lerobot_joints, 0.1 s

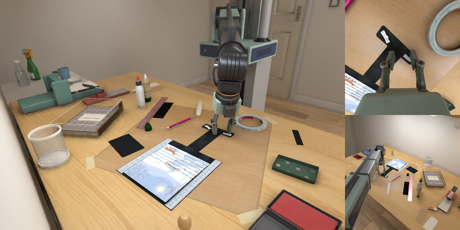R joints -38 84 165 175 -4 -99 -15, 640 442 18, -16 -21 -96, -80 61 0, 38. Torso joints 582. Camera 1151 822 382, -56 -70 -44, -76 64 -5
{"j1.pos": -38.0, "j2.pos": 84.0, "j3.pos": 164.9, "j4.pos": 175.1, "j5.pos": -3.8, "j6.pos": -98.8, "j7.pos": -14.9, "grip.pos": 40, "t1.pos": 581.6}

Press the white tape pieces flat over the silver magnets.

{"j1.pos": -37.9, "j2.pos": 83.9, "j3.pos": 165.2, "j4.pos": 175.4, "j5.pos": -3.6, "j6.pos": -98.8, "j7.pos": -14.9, "grip.pos": 40, "t1.pos": 581.4}
